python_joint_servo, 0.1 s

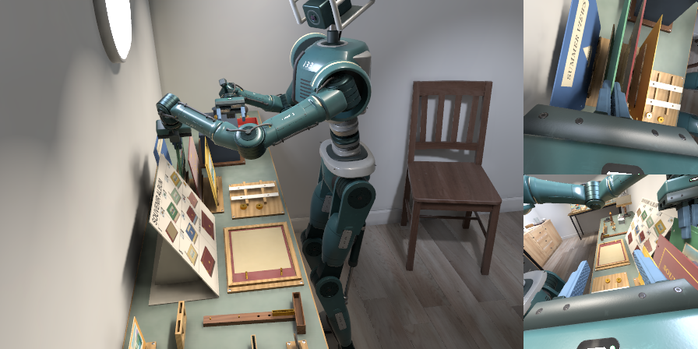R joints 14 35 -14 115 -70 71 -59, 379 -80 276, -1 99 -17, 100 1 0, 75. L joints 69 17 -55 66 83 -86 -48, 573 30 233, 0 -51 -86, -100 -1 1, 4. Torso joints 495. Base. Camera 402 1633 909, -6 -89 -45, -99 9 -5
right.servo_j([0.236, 0.607, -0.240, 2.012, -1.229, 1.232, -1.026])
right.gripper.move(0.075)
left.servo_j([1.199, 0.300, -0.968, 1.160, 1.442, -1.494, -0.843])
left.gripper.move(0.004)
torso.move(0.495)
base.move(0.000, 0.000, 0.000)

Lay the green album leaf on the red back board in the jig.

right.servo_j([0.235, 0.607, -0.240, 2.012, -1.229, 1.232, -1.027])
left.servo_j([1.277, 0.321, -0.966, 1.179, 1.499, -1.549, -0.805])
left.gripper.move(0.000)
